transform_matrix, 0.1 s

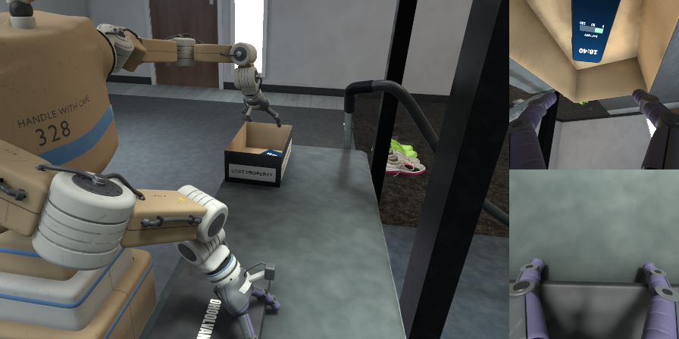R 525 -121 124, 55 0 -84, 0 -100 0, 126, tips 0 -74 146, 0 74 147. L 387 689 263, 18 58 -79, -96 30 0, 100, tips 0 59 146, 0 -58 147. Camera 574 -642 719, -15 89 -44, 99 17 2
right matrix: 0.837 0.003 0.548 0.525 0.004 -1.000 -0.002 -0.121 0.548 0.004 -0.837 0.124; gripper: 0.126; thumb: 0.000 -0.074 0.146; index: 0.000 0.074 0.147
left matrix: -0.237 -0.955 0.178 0.387 -0.755 0.296 0.585 0.689 -0.612 0.004 -0.791 0.263; gripper: 0.100; thumb: 0.000 0.059 0.146; index: 0.000 -0.058 0.147

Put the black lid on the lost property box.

right matrix: 0.840 0.003 0.543 0.486 0.006 -1.000 -0.004 -0.120 0.543 0.006 -0.840 0.123
left matrix: -0.237 -0.955 0.179 0.387 -0.755 0.297 0.585 0.689 -0.612 0.004 -0.791 0.263; thumb: 0.000 0.060 0.146; index: 0.000 -0.059 0.147
